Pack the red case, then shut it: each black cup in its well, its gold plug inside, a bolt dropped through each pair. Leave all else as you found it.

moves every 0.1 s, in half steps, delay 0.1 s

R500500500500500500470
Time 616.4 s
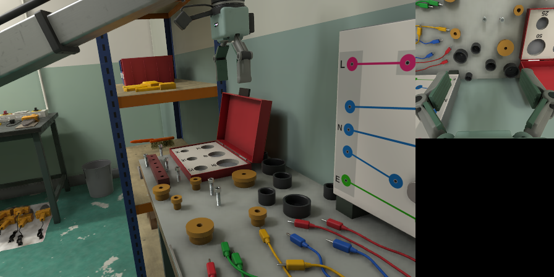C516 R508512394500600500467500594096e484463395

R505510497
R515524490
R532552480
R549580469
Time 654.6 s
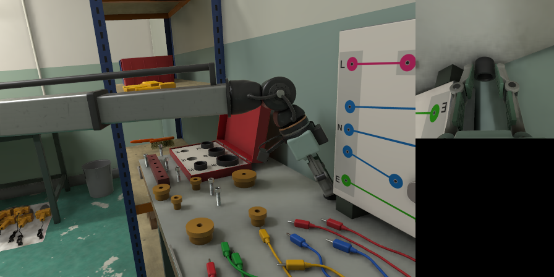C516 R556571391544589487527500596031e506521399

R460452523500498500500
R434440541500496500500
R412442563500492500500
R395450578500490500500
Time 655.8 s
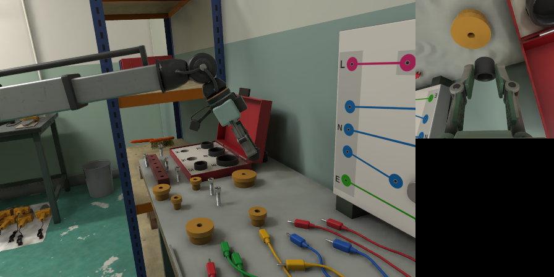C516 R516556422546589494512500599031e468508421

R385502603500484500500
R385504603500484500500
R387508602500484500500
R387512599500486500500
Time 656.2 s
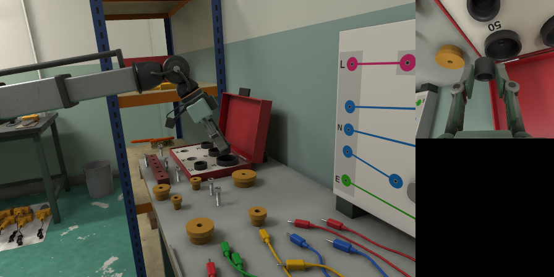C516 R501556436546589498505500600031e451508433

R390518600500486500500
R396524594500486500500
R412530579500488500500
R434532560500490500500
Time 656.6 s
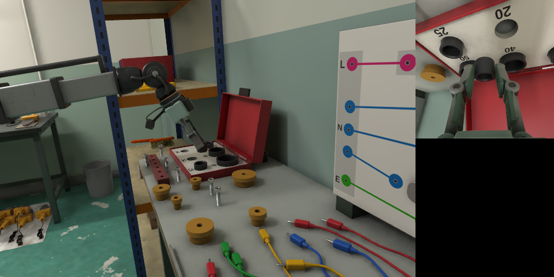C516 R485558451546589501497501600031e434510444

R458530538
R478522521
R489514509
hold
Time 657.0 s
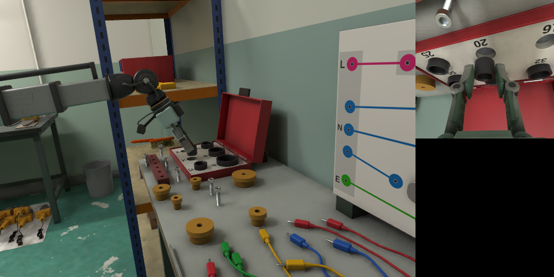C516 R476563458546589503493501600031e426514449

R498504501
hold
hold
hold
R500506500
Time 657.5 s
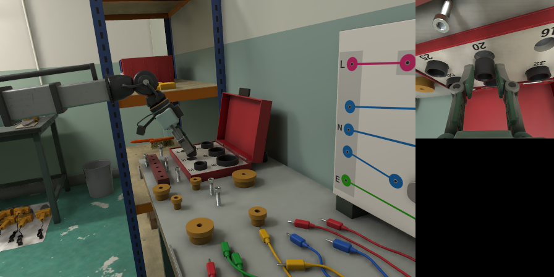C516 R476564459546589503493501600031e426515449

R498514501
R498522501
R498528501
R499526498
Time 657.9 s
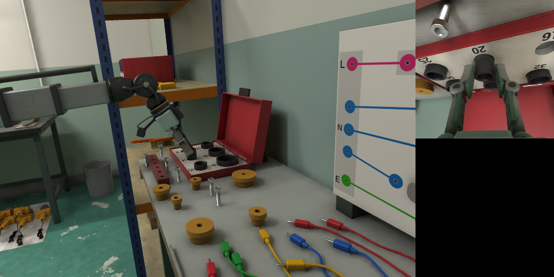C516 R476565459546589503493501600031e426516450

R499520498
hold
R500506500
hold
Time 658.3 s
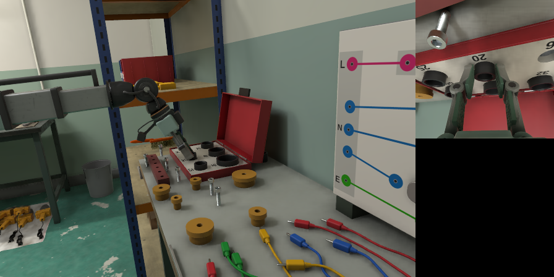C516 R475569459546589503493501600031e425519449

hold
hold
R500500500500500500540
R500500500500500500540
R500500500500500500540
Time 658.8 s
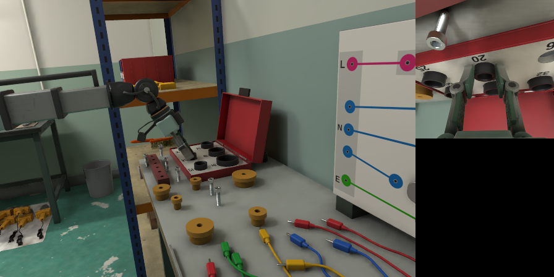C516 R475569459546589503493501600032e426519449

R500500500500500500526
hold
hold
R500498500
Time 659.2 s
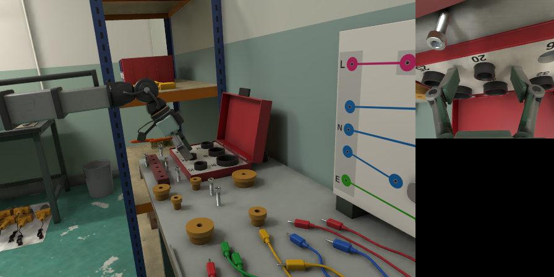C516 R475569459546589503493501600074e426519449

R500488500
R502474496501498502500
R516466480500496507500
R537466460497492514500
R560472434493488523500
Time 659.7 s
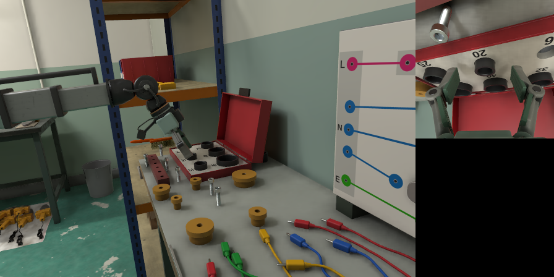C516 R476567459546589503492500600074e426517449

R580480412491484531500
R593488397490482537500
R598492389491480539500
R601498387492480540500
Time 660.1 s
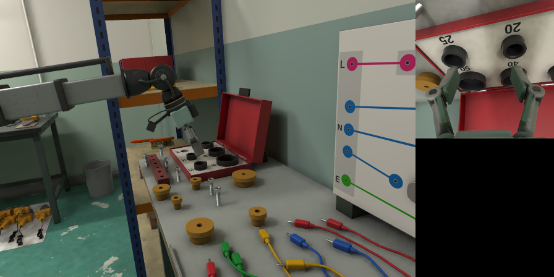C516 R486563447532595503485502599074e443511440

R601502387494480539500
R600508388495482536500
R594512394496484531500
R580514410497486525500
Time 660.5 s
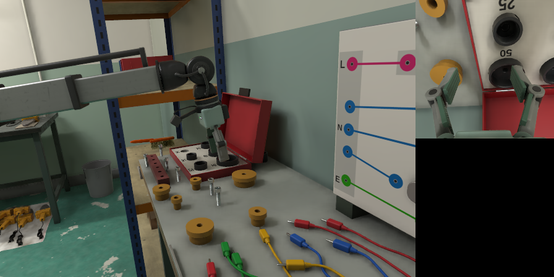C516 R501563430512599501474502597074e469508427

R563516427497490518500
R543514452
R527512469
R514508484499498503500
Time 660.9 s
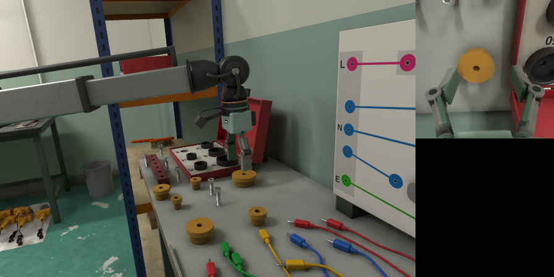C516 R512565418501600501468500595074e487510416

hold
hold
hold
hold
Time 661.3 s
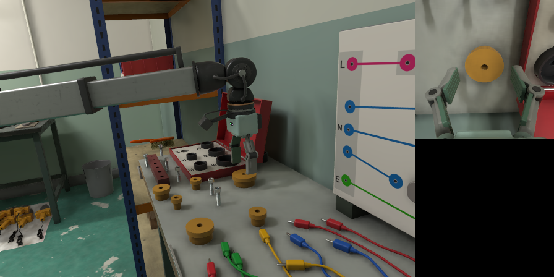C516 R514566416500600500467500595074e489510415

R502508499
R502516499
R502524499
R500528500
R500526500
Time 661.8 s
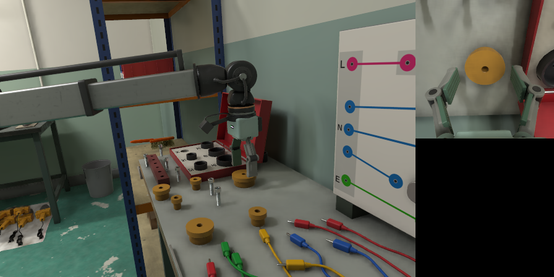C516 R514568416500600500467500595074e489512415

R500520500
hold
hold
hold
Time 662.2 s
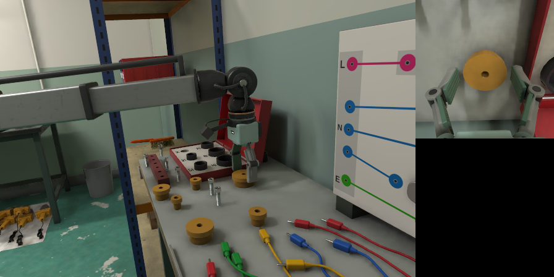C516 R514571416500600500467500595074e489515415

hold
R500500500500500500460
R500500500500500500460
R500500500500500500460
R500500500500500500460
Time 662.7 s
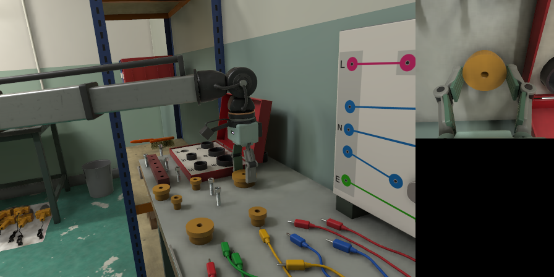C516 R514571416500600500467500595061e489515415

R500498500500500500490
R500486500500500500490
R498470504500500500490
R492444521
R485428545
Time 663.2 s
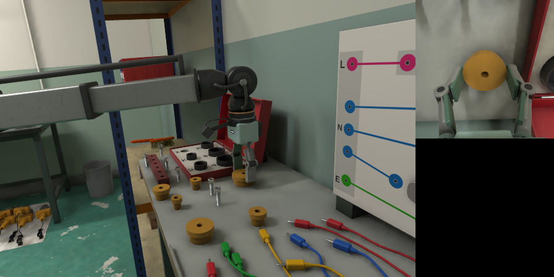C516 R514571416500600500467500595061e489514415

R477428576
R468440600
R465460614
R464480615
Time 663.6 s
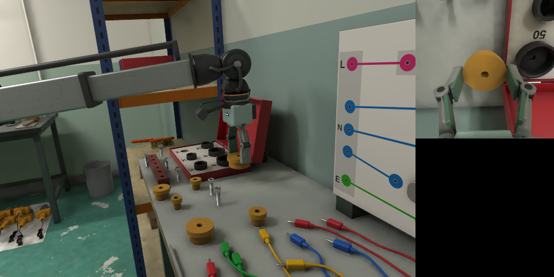C516 R511560425500600500467500595061e487505422

R469500597
R477510576
R485514547
R493514526
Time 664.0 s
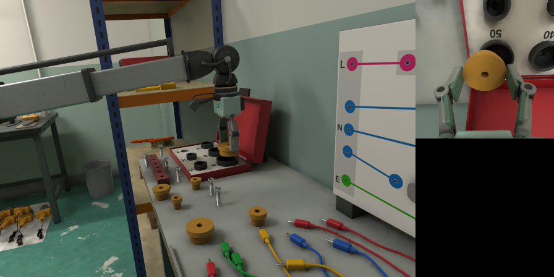C516 R506558440500600500467500595061e482504436

R496510512
hold
hold
hold
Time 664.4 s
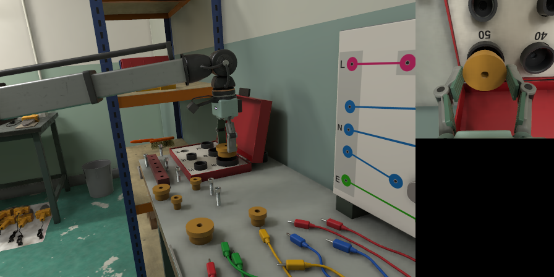C516 R505560443500600500467500595061e481505439

hold
R500508500
R500516500
R501528502
R501534502
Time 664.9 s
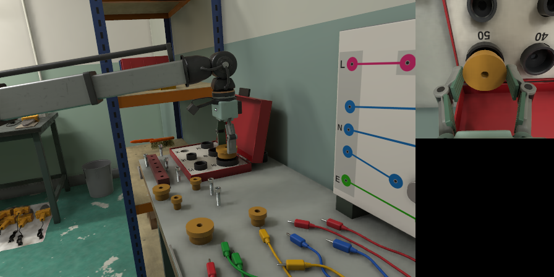C516 R505561444500600500467500595061e481506439

R500532500
R500524500
R500514500
R500508500
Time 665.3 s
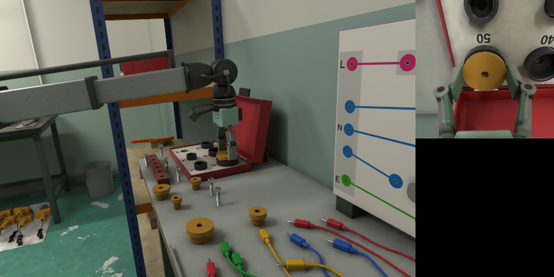C516 R505566444500600500467500595061e481511439

hold
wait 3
R500500500500500500510
R500500500500500500507
hold
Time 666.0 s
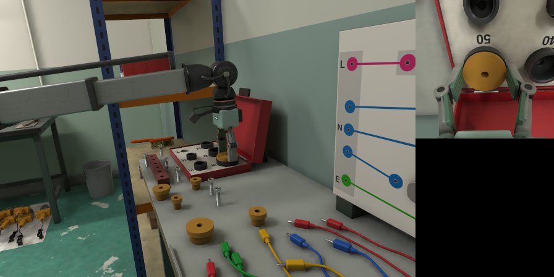C516 R505567444500600500467500595061e481512439

hold
hold
hold
R499494498
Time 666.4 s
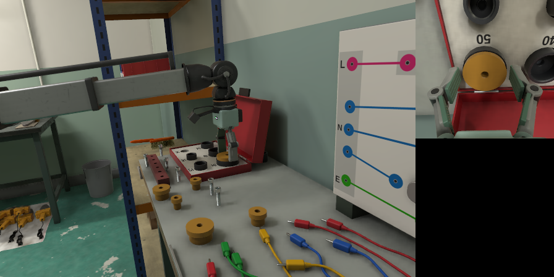C516 R505567444500600500467500595071e481512439

R499482498
R496472482
R490470457
R484474422
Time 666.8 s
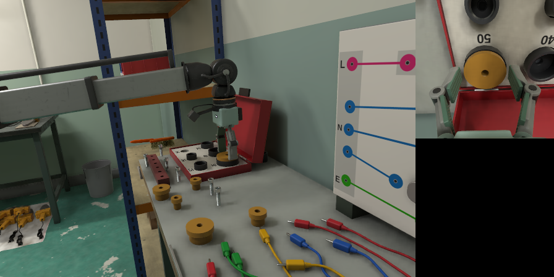C516 R505565443500600500467500595068e481510439

R476480390
R470484365
R467490353
R465494347
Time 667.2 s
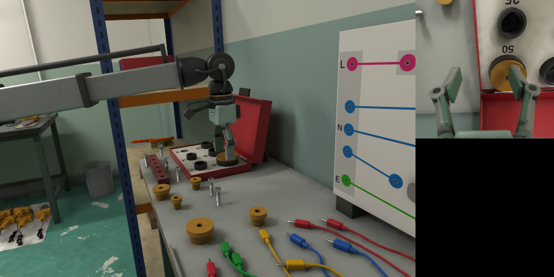C516 R502562430500600500467499595068e478507427

R467498346
R466500344
R466502344
R464504345
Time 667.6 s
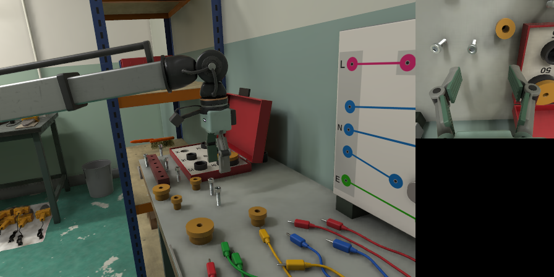C516 R497561407500600501467499595068e473506406

R465506347
R465510347
R467514350
R470516363
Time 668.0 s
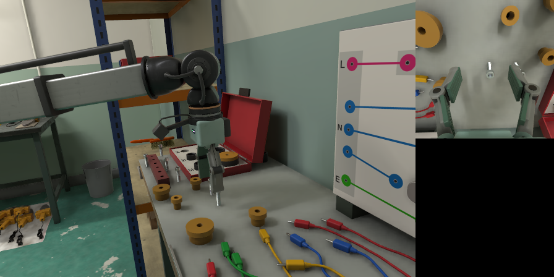C516 R493561386500600501467499595068e468507386

R475516386
R480514416
R485512443
R491508468
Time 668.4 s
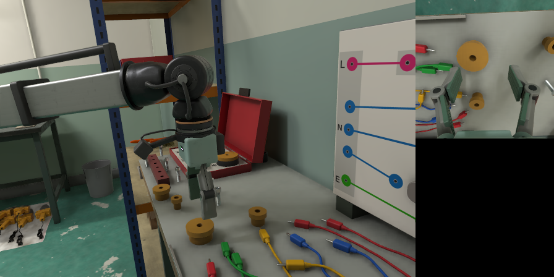C516 R488564365500600501467499595068e464509369

hold
hold
hold
hold
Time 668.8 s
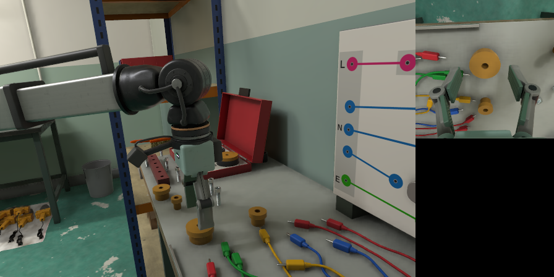C516 R487565361500600501467499595068e463510366

R500508500499502498495
R500518500
R500526500
R500530500500500500500
R500528500
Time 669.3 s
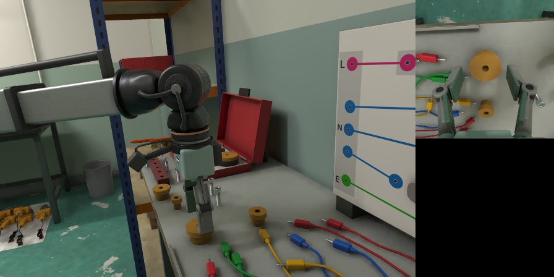C516 R487567361500600500468500595063e463512366

R500522500
hold
R500506500
hold
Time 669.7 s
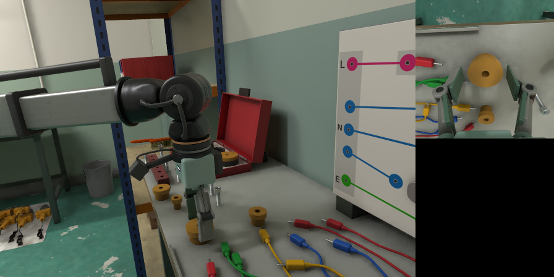C516 R487571361500600500468500595063e463515366

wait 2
R500500500500500500460
R500500500500500500460
R500500500500500500460
R500500500500500500460
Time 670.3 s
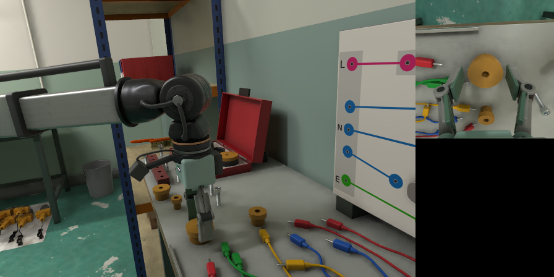C516 R487571361500600500468500595054e463515366

R500500500500500500490
R500500500500500500490
R500490500500500500490
R499474503
R501454521
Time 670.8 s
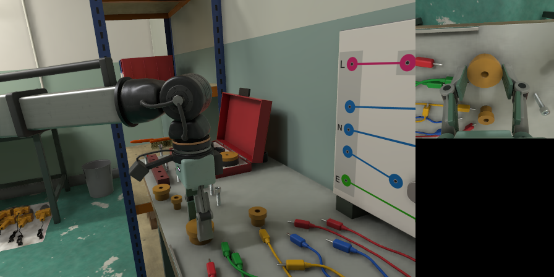C516 R487571361500600500468500595050e463515366

R506434551
R509430586
R513434615
R513444634
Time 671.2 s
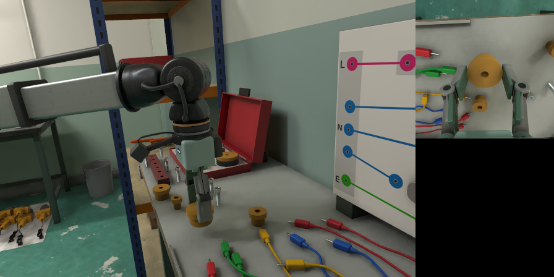C516 R487564364500600500468500595050e463508371

R515456644
R515466649
R515474651
R516480653
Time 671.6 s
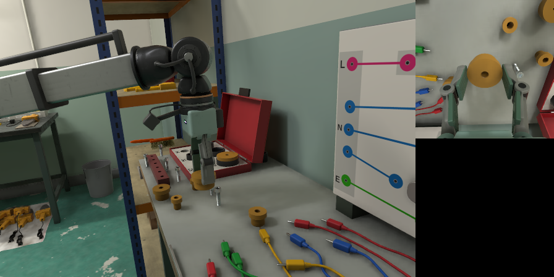C516 R490555387500600500468500595050e465501389

R515484656
R515488656
R515492656
R517496655
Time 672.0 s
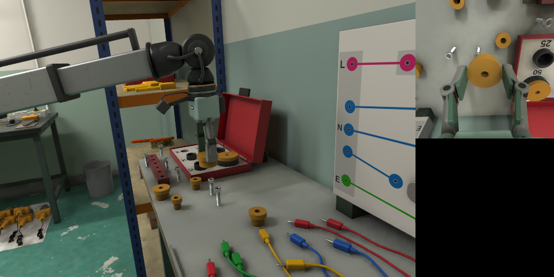C516 R492553410500600500468500595050e467499409

R517500655
R517504655
R514508654
R516514653
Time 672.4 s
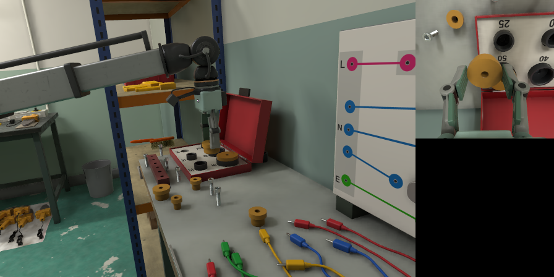C516 R494552430500600500468500595050e470499430

R514520650
R513526634
R511530609
R507528576
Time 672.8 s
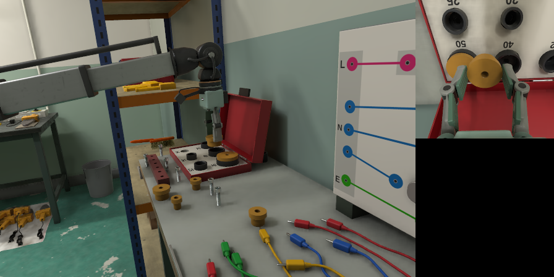C516 R497555456500600500468500595050e473501450

R505524546
R500518523
hold
hold
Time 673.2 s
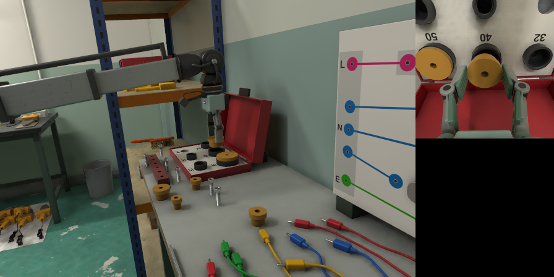C516 R498559465500600500468500595050e474504458

hold
R500500500
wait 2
R502508499
R503518501
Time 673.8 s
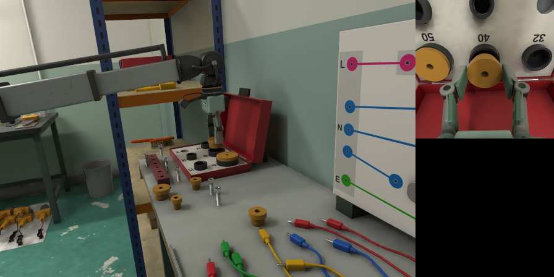C516 R498560466500600500468500595050e474505459

R503530501
R502536499
R500532500
R500524500
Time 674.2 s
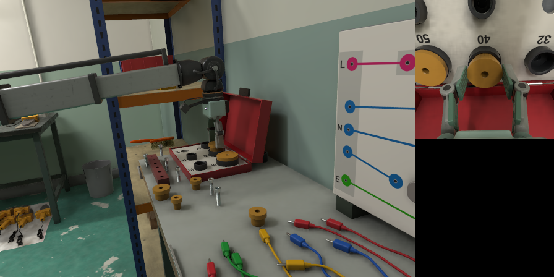C516 R498564466500600500468500595050e474508459

R500516500
R500508500
hold
hold
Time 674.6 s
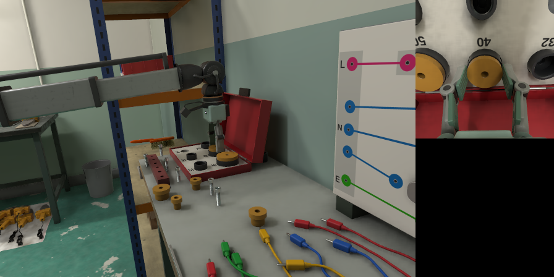C516 R498567466500600500468500595050e474511459

hold
R500500500500500500510
R500500500500500500507
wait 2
R500494500
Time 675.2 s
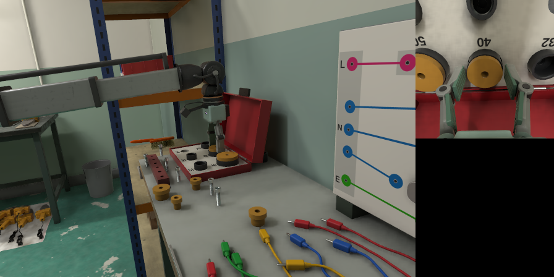C516 R498567466500600500468500595057e474511459

R499482498
R491472486
R480468465
R462472436
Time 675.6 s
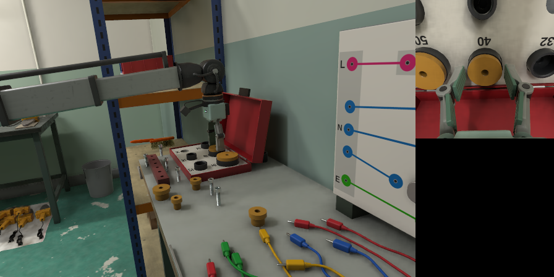C516 R498565465500600500468500595057e474510458

R446476406
R433484386
R425490373
R423496369
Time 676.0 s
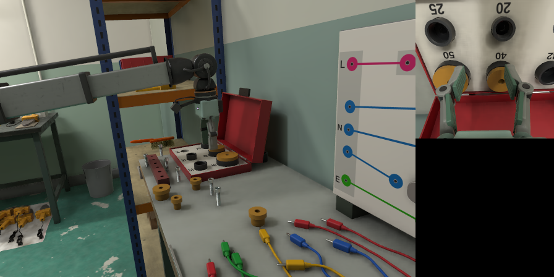C516 R493561456500600500468500595057e467506448

R420500366
R422502365
R422506365
R423508366
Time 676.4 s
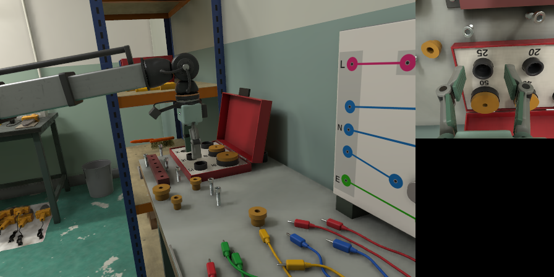C516 R480560434500600501468499595057e455506430

R424514371
R431516383
R442518404
R458518429
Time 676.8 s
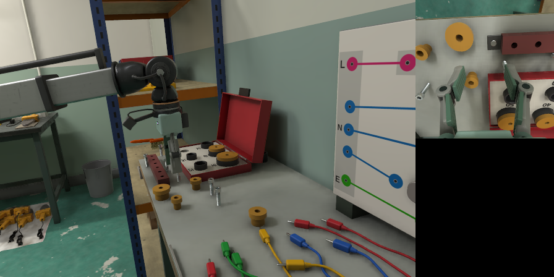C516 R468562414500600501468499595057e443508413

R473514453
R485510472
hold
hold
